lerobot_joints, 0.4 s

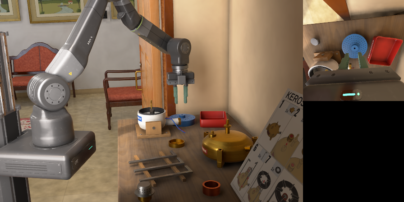R joints -48 44 78 0 57 -58, 470 362 951, 0 0 -100, 96 29 0, 28. Torso joints 489. Base. Camera 665 -1117 1325, -21 95 -24, 98 20 -4
{"j1.pos": -48.3, "j2.pos": 44.5, "j3.pos": 78.3, "j4.pos": -0.1, "j5.pos": 57.3, "j6.pos": -58.4, "grip.pos": 25, "t1.pos": 489.4, "forward.pos": 0.0, "left.pos": 0.0, "turn_left.pos": 0.0}

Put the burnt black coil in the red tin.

{"j1.pos": -48.1, "j2.pos": 33.4, "j3.pos": 85.9, "j4.pos": -0.1, "j5.pos": 61.0, "j6.pos": -58.6, "grip.pos": 25, "t1.pos": 489.3, "forward.pos": -0.1, "left.pos": -0.1, "turn_left.pos": 0.0}
